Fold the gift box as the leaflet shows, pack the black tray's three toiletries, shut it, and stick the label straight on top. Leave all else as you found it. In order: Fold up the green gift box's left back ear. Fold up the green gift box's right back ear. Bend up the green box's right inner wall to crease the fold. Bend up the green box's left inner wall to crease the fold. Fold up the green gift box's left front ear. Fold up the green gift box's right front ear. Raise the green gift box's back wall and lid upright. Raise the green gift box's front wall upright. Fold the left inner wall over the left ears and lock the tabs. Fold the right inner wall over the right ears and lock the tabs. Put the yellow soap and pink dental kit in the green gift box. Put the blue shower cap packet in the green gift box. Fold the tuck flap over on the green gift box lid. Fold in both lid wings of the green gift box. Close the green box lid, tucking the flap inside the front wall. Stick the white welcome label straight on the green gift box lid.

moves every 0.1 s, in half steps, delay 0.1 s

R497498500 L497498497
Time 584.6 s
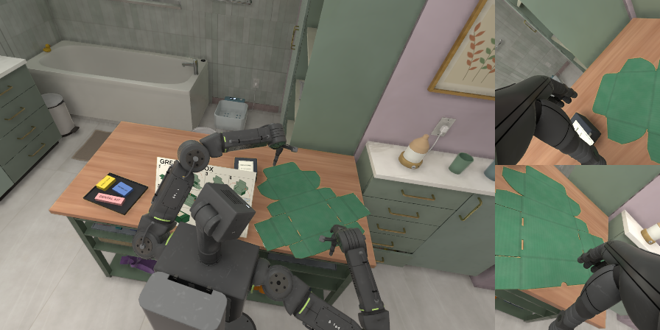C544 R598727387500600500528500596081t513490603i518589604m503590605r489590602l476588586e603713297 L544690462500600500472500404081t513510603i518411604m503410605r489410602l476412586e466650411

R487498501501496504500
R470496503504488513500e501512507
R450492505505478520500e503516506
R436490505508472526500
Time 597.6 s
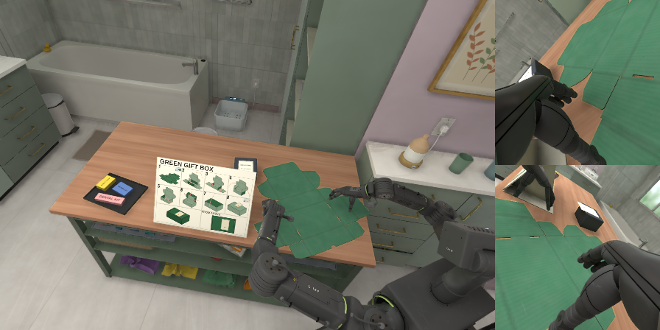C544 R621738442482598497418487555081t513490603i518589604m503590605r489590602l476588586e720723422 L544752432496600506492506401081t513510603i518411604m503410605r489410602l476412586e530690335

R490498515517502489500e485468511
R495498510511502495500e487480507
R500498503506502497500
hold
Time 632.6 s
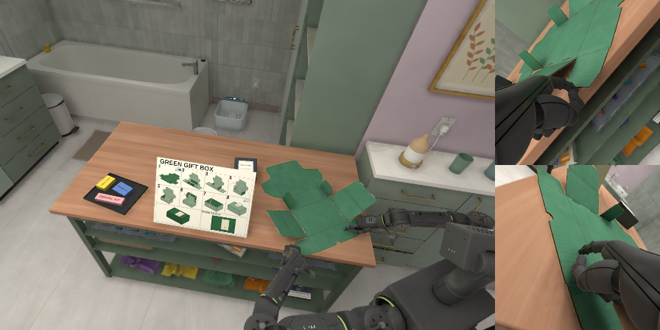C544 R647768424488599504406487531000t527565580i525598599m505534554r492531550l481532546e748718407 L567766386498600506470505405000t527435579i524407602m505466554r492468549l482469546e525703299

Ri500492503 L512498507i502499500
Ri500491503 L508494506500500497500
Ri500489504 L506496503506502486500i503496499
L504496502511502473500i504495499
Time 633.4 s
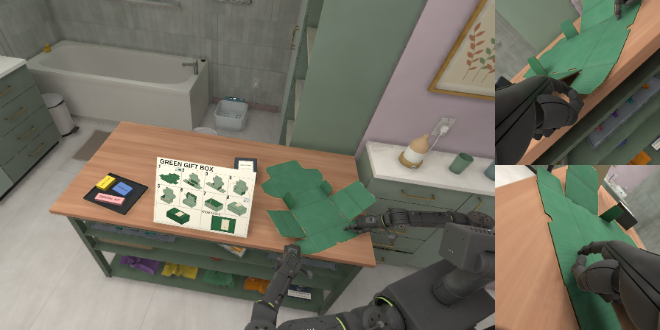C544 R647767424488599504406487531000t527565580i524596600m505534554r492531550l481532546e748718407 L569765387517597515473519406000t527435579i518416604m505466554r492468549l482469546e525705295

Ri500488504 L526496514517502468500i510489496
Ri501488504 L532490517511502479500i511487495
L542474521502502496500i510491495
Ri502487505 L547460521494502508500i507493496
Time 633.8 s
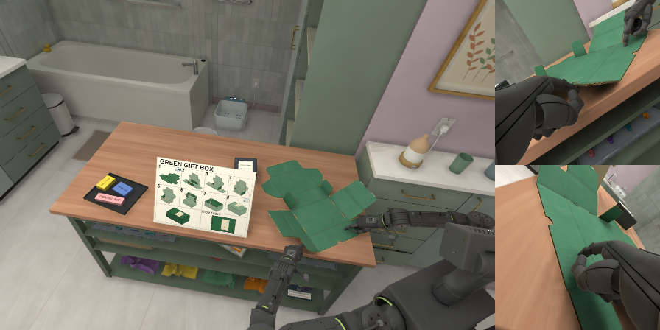C544 R647767425487599505406487531000t527565580i523595601m505534554r492531550l481532546e748718407 L574764389536590525479534408000t527435579i525407602m505466554r492468549l482469546e525706294

Ri502486505 L546460523489502518500
Ri502485505 L543470523488500519500i504496498
Ri502484505 L539476521488500519500i502497498
L542482521488500519500i500498499
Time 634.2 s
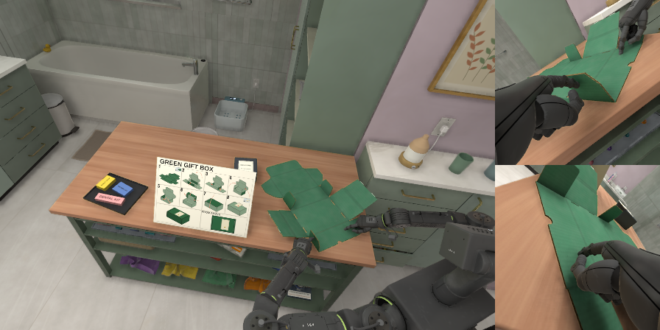C544 R647767425487599505406487532000t527565580i523595601m505534554r492531550l481532546e748718407 L582758393529594519475527407000t527435579i531402599m505466554r492468549l482469546e524704302

Ri502484505 L551494526482502525500i499500500
Ri502484504 L561510530479502530500i498500500
R500518497i502483504 L559526527482500531500i497502501
L546540523488500528500i497502501
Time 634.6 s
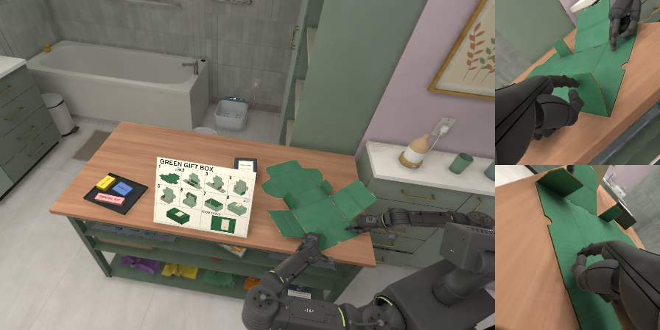C544 R647767425487599505406487532000t527565580i524594601m505534554r492531550l481532546e748718407 L590757397515599509472513405000t527435579i531401599m505466554r492468549l482469546e525701320

L528548512491500520500i497503502
R499512496i501482505 L515546505494500511500i497505502
R499490496 L506532500i497503501
R503468497i501482505 Li496504502
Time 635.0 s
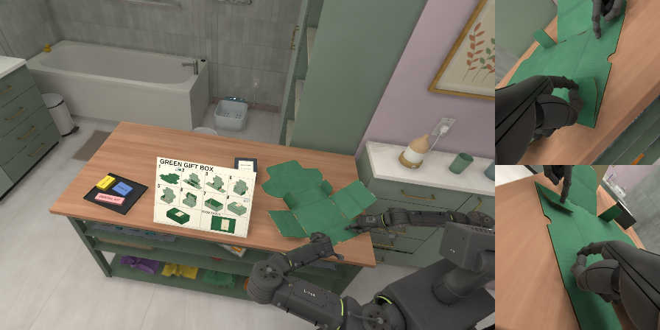C544 R647767425487599504406487532000t527565580i524594601m505534554r492531550l481532546e748718407 L596764400501600503471503404000t527435579i527403600m505466554r492468549l482469546e528702335

R528466509499502490500 Li496508503
R557478523499504493500i499497501 Li495509504
R584488534500506494500i499508498 Li495512505
R599492542503508494500i499511497 Li495512505
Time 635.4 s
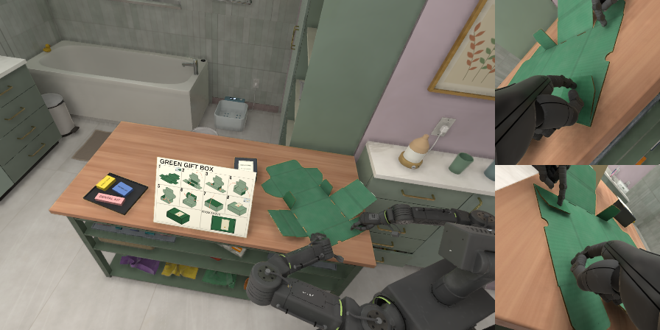C544 R651762426492600504406491533000t527565580i525577606m505534554r492531550l481532546e750715406 L596765400502600505470505405000t527435579i526400598m505466554r492468549l482469546e528703335

R606494546503510494500i499510497 Li496513505
R603498543502510493500i500508497 Li496514506
R580510532
R549522520502504496500 Li496515506
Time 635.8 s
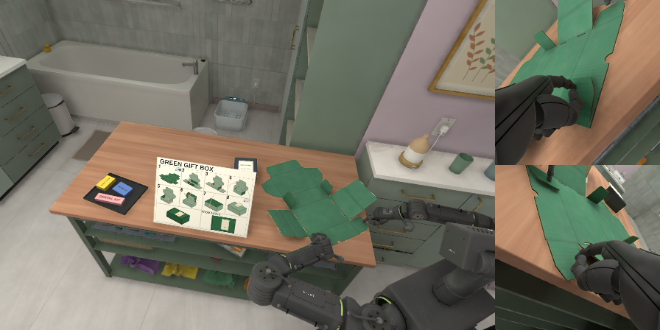C544 R670761434495600506408493538000t527565580i524589603m505534554r492531550l481532546e761709394 L597765400502600505470506405000t527435579i525401599m505466554r492468549l482469546e528703335

R521520511 Li497516506
Ri500501500
Li497517506
Li497515506
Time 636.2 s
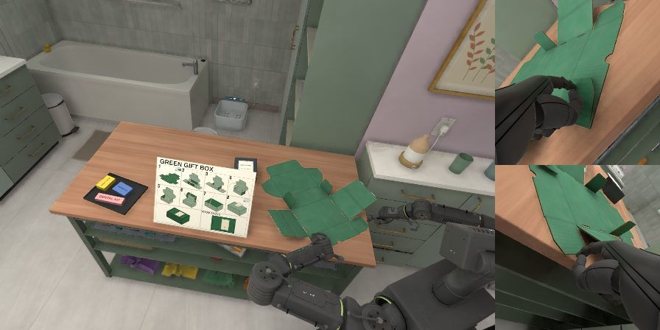C544 R677764437497600506408494540000t527565580i524592602m505534554r492531550l481532546e763708391 L597764400502600505470506405000t527435579i524402600m505466554r492468549l482469546e528703335

Li497516506
Li497517506
Li497518506
Li497519506
R497502500 Li496520506
hold
R497500500 Li496521506
Li496522506
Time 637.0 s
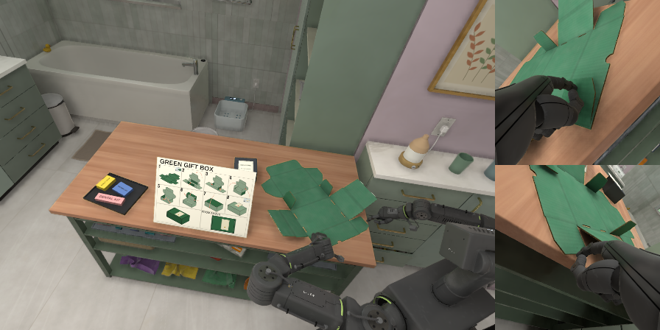C544 R676764437497600506408495539000t527565580i524592602m505534554r492531550l481532546e763708391 L597764401503600506470506405000t527435579i525403600m505466554r492468549l482469546e528703335

hold
Li496523506
R498504504 Li496524506
R500514514499498501500
R497516514 Li496525505
R491510508 Li496526505
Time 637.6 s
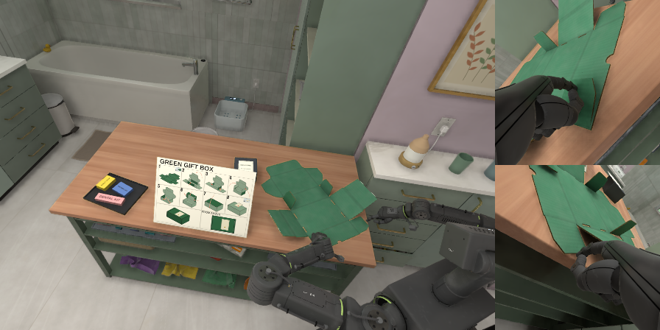C544 R676765438497600506408495539000t527565580i524592602m505534554r492531550l481532546e763709392 L597764401503600506470506405000t527435579i524403600m505466554r492468549l482469546e528703335

R486504497 Li496527505
R482502492 Li496527505
R485498492
R489496494i501500500 Li496527505
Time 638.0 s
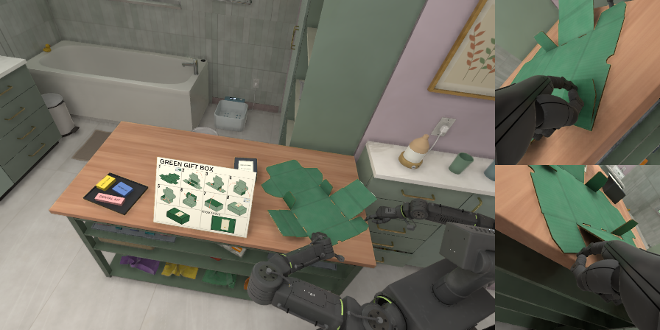C544 R675766438495600506408494539000t527565580i523591602m505534554r492531550l481532546e762709393 L597764401503600506471506405000t527435579i524404600m505466554r492468549l482469546e528703335

R492494494496498504500 Li497527505
R493494496489498518500
R493496496485498531500i503504499 Li497527505
R492498494482498539500i504505499 Li496528505
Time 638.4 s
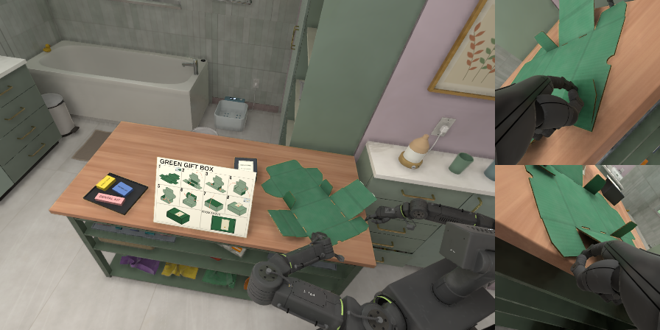C544 R674766438492600503408491539000t527565580i520588603m505534554r492531550l481532546e762709393 L597764401503600506471507405000t527435579i524406601m505466554r492468549l482469546e528703335

R488498493480498540500
R480500491480500540500i506509497 Li497528505
R475500491483500535500i507510497 Li498528505
R471496489488500528500i508512496
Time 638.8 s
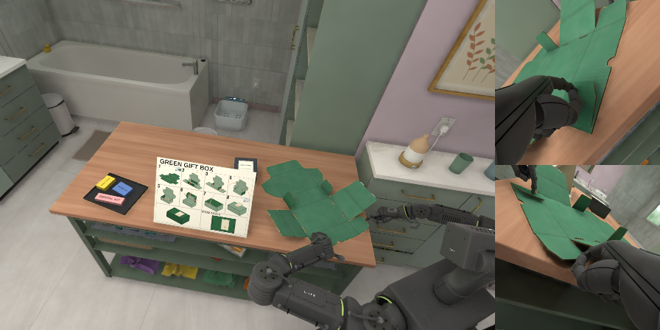C544 R672765437468594492413474541000t527565580i519584605m505534554r492531550l481532546e763709391 L597764401503600506471507405000t527435579i522408602m505466554r492468549l482469546e528703334

R462482483494498514500i509513495 Li500525503
R451466477500496497500i509513495
R443462471503496483500i511513494 Li502521502
R441472473505496476500i512511495
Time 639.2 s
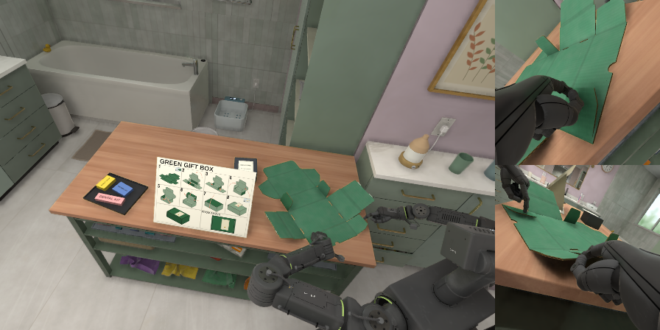C544 R667761435457589488417466543000t527565580i520589603m505534554r492531550l481532546e763710391 L597763401502600507472508404000t527435579i517418604m505466554r492468549l482469546e528703334

R446484477507496472500i511504497 Li505515502
R453490481507496472500i505498501e469502543 Li506513502
R451496480507496469500i502494503 Li505512502
R441506475508498462500i499492506 Li505512502
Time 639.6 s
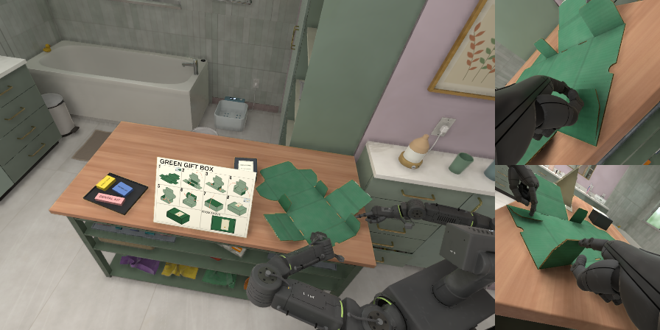C544 R658756430469595491412475540000t527565580i535609592m505534554r492531550l481532546e759710397 L596763401502600508472508404000t527435579i519420605m505466554r492468549l482469546e528703334

R439524475511500459500i497489507 Li506511502
R445536480514500465500i495489507 Li507509502
R462544486512500475500i495490505 Li508507501
R479548492508500485500i495492504 Li508505501
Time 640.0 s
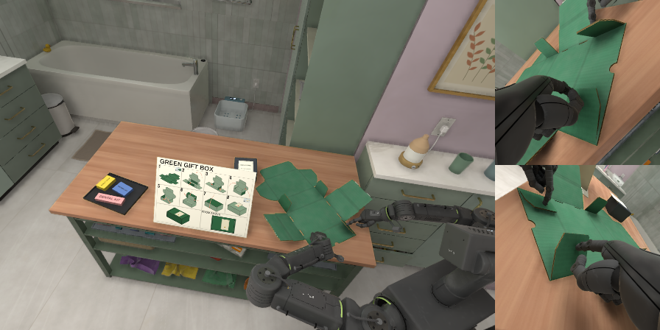C544 R648759426491600497408493539000t527565580i533599598m505534554r492531550l481532546e748713409 L596763401503600508472508404000t527435579i520419605m505466554r492468549l482469546e528703334

R492542497503500492500i496493503 Li507505501
Ri496493503 Li507504501
R500520500i496492503 Li508503501
Ri496492503 Li508502501
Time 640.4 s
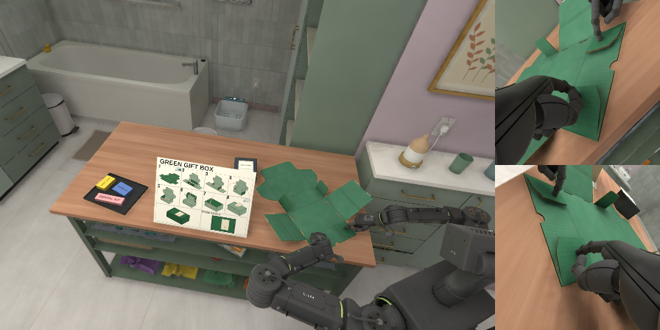C544 R646764424496600501408496539000t527565580i528595600m505534554r492531550l481532546e743716411 L596763400503600507472508404000t527435579i522416605m505466554r492468549l482469546e528703334

Ri496491503 Li509502500
Ri495492503 Li509501500
R503508506 L510518505489504505500i509500499
R503488506497500494500i496492503 L512496507490504504500i509499499
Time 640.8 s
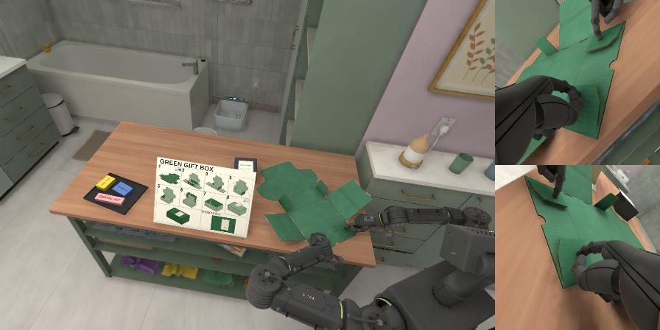C544 R645764424495600502408494538000t527565580i525594601m505534554r492531550l481532546e744716411 L595763400503600507473508404000t527435579i523415605m505466554r492468549l482469546e528703333

R508456509500500500500i496491503 L507464507494502503500
R518418511504500507500i497492503 L497424503504502502500i506499499e495454480
R527402505507500510500i499497501 L485404490510500499500i503497498
R530408502507500513500i501503500 L477410481514500498500i496495498
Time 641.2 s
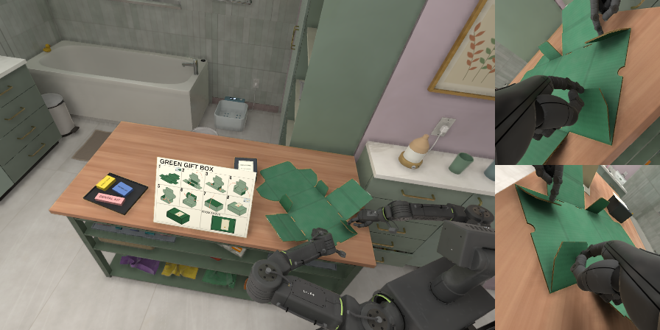C544 R647755426493600502408492539000t527565580i521585604m505534554r492531550l481532546e746713410 L596755402502600508472508404000t527435579i533413603m505466554r492468549l482469546e528699333

R524438505504500510500i503506498 L476438484511500498500i493496499
R514470506503500506500i503506498
Ri502504498 Li495498500
R501500501 L499500499
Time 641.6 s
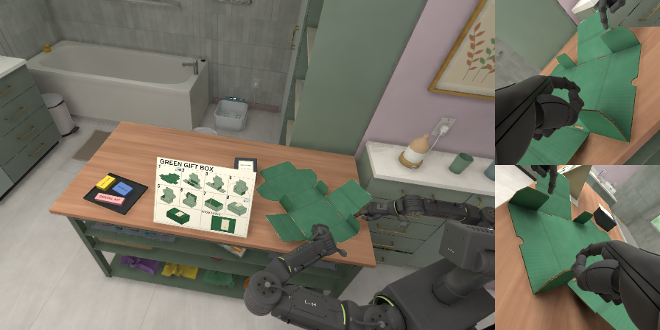C544 R650745427487599505409486538000t527565580i524591603m505534554r492531550l481532546e752708405 L593745399504599514472514405000t527435579i527408602m505466554r492468549l482469546e526695324

hold
hold
hold
hold
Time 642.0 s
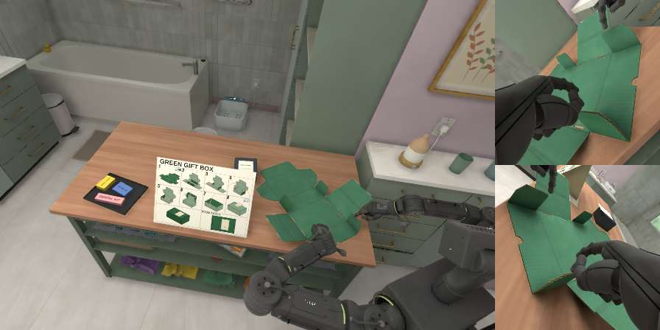C544 R651745427487599505409486538000t527565580i524592602m505534554r492531550l481532546e752708405 L592745399504599514472514405000t527435579i524407602m505466554r492468549l482469546e526695324

R503500497 L501502499
L500502497
hold
R500500497
hold
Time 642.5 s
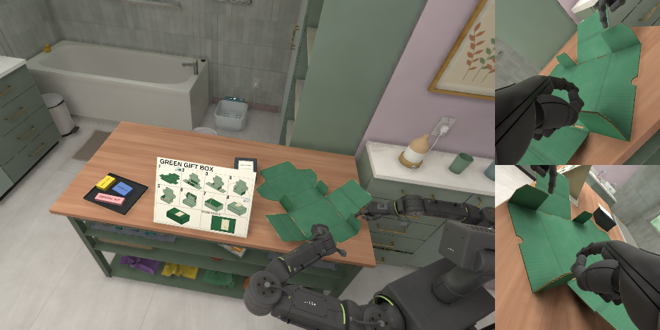C544 R651745427487599505409486538000t527565580i524592602m505534554r492531550l481532546e752708405 L592745399504599514472514405000t527435579i524407602m505466554r492468549l482469546e526695324

hold
Rt500499502m500500501
Rt499487512i499499501m500499510
Rt494461526i497498502m499509534r500501501l501500501
Rt490437524i496497503m500535548r500501503
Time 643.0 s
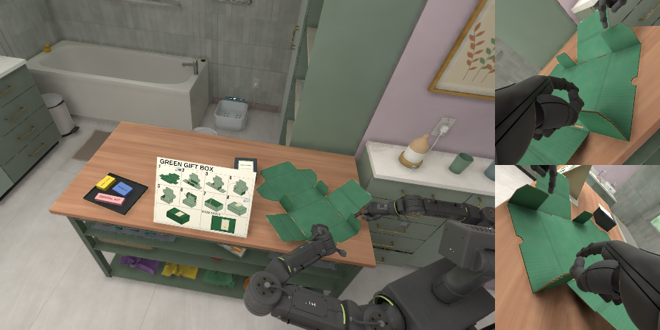C544 R651745427487599505409486538000t527560586i524592602m505533559r492531550l481532546e752708405 L592745399504599514472514405000t527435579i524407602m505466554r492468549l482469546e526695324

Rt488438513m500554540r500502505
Rt489456500m501549520l500501503
Rt493478496m501526503l500501503
Rm501511499
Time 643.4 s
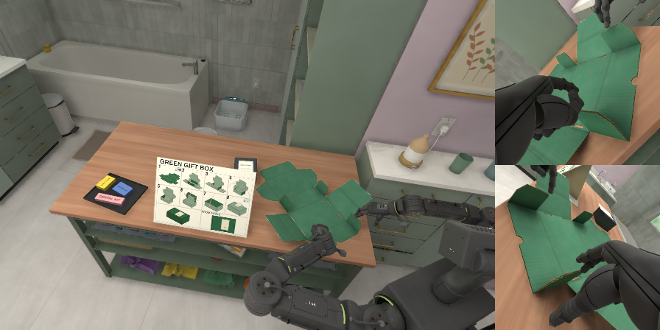C544 R651745427487599505409486538078t514495605i520588605m505583606r492533554l482532548e752708405 L592745399504599514472514405000t527435579i524407602m505466554r492468549l482469546e526695324

Rr500501501
R496498507501498499500t500507501i500495500m500495500 L501500507500502500500
R484496524504492499500t500511501i500489500m500488500r500500501 L503498524501508499500
R473492544507482496500t500515501i500490500m500488500 L506498544501512499500
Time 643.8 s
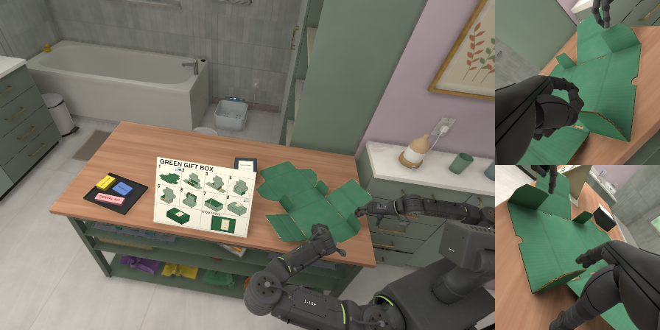C544 R650745428488599506408486537079t513493604i520584606m505586605r492534555l482533550e752708405 L593745400504599513471514405000t527435579i524407602m505466554r492468549l482469546e526695324

R461490564510476496500t500512500i500494499m500488500 L506498560501516499500
R456488574511472495500t500511500i500493499m500488500 L506498571503518500500
R454488576511470495500i500489500m500488500e436496546 L507498575504520499500e519484553
R455486578513470493500t500506500i500489500m500495500 L509498577504520499500e522486556
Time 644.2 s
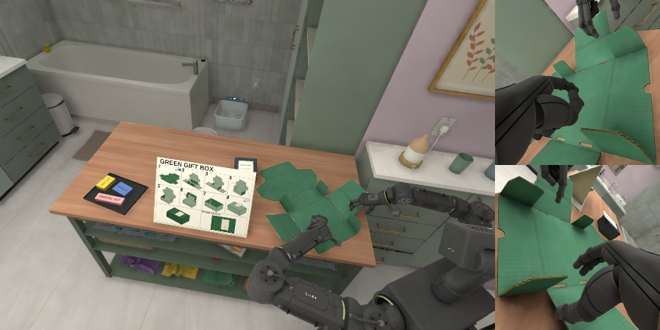C544 R643743440489599509403488522050t513508605i520573605m505570605r492534556l482533550e744709412 L594745412506599514462515409000t527435579i524407602m505466554r492468549l482469546e528694331

R453486579514470495500t500504500i500495500m500495500 L510496575504520499500
R455486578514470495500t500504500i500496500 L509496574504520499500
R455488578514470495500t500503500i500498500 L509496574504520499500
R455488578513470493500t501509499i500494499m500496499r500500499 L510504573503520500500
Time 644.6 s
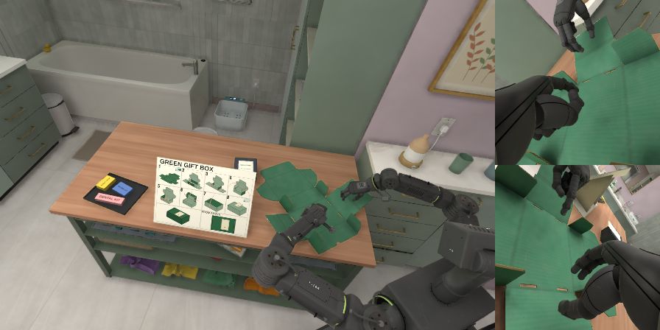C544 R635741455491598515400491502038t513514605i520564606m505564605r492534556l482533550e731708420 L595745426509599514450517415000t527435579i524407602m505466554r492468549l482469546e532692342

R455488578513470493500t500501500i500499500m500499500r500501500 L515516568501518499500
R455488578514470495500r500501500 L518532554499512501500
R455488578516470493500i500502500m500502500r500500501 L521552535496506504500
R458496575514470495500m500501500 L525564521494502505500e530520543
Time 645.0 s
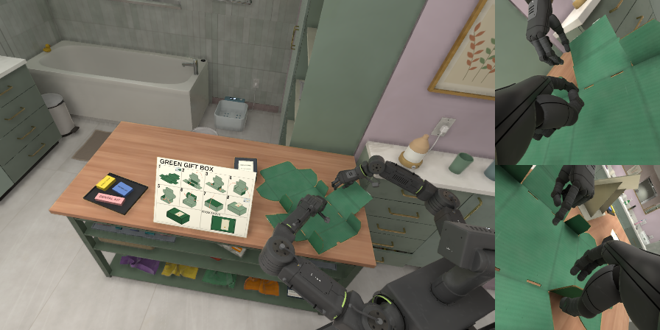C544 R627739470491597520402495482033t513516605i520562605m505562605r492534556l482533550e716708425 L598749438510599513442516420000t527435579i524407602m505466554r492468549l482469546e538695352

R462510568511468495500 L527572511494500505500
R473526553510472496500 L524564508494500505500
R485538533506478497500r500500499 L520552506494500505500
R495534515504486499500 L513534505
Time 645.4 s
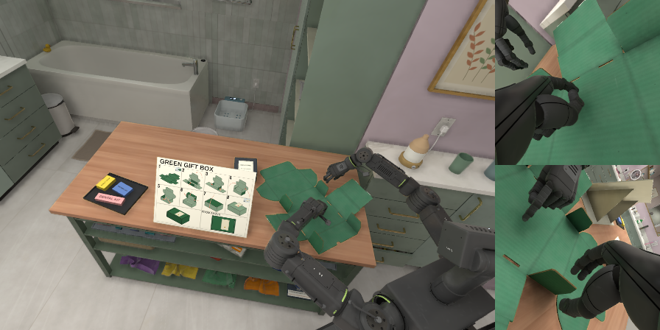C544 R620742482489596524407499463035t513515605i520563605m505563605r492534556l482533550e696708428 L602761440506599508441510420000t527435579i524407602m505466554r492468549l482469546e543699360

R500520503
hold
hold
R502500496500500500500
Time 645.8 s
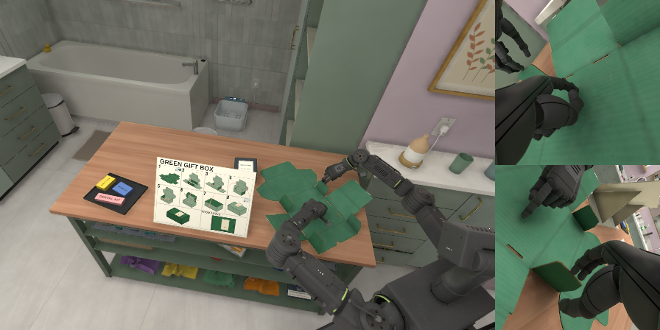C544 R620745483489596525409500459035t513515605i520563605m505563605r492534555l482533550e691710427 L603764441505600507441509420000t527435579i524407602m505466554r492468549l482469546e545701362

hold
R501498499
hold
hold
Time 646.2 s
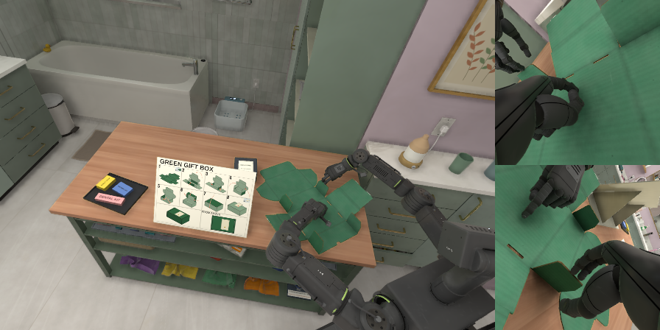C544 R620745483488596525409500459035t513515605i520563605m505563605r492534555l482533550e691710427 L603764441505600507441509420000t527435579i524407602m505466554r492468549l482469546e545701362

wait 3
R502498496 L502498496
hold
hold
L501498499
hold
hold
R478498491500492500500 L489500485500494500500
